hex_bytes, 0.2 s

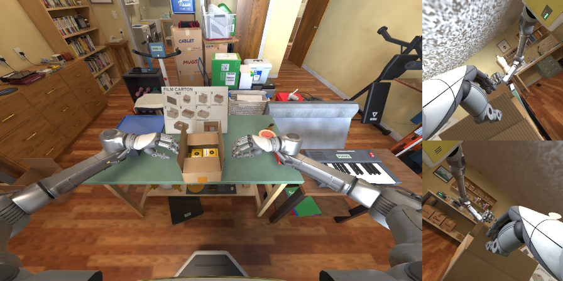R 113 488 387, -77 64 -1, -64 -77 -2, 10, tips 16 37 135, 25 64 136, 6 64 135, -11 64 131. L -166 468 375, 71 71 0, -71 71 -2, 50, tips 13 -18 134, 25 -83 136, 6 -84 136, -11 -85 131. Base. Head 0 46. Camera 1467, 0 72 70, 100 0 0

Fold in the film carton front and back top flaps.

7FE83184E8018197F1E5A8008008008008008008008008008008008008027C9857800800800851800800800800800800800800800800800800800800800800800
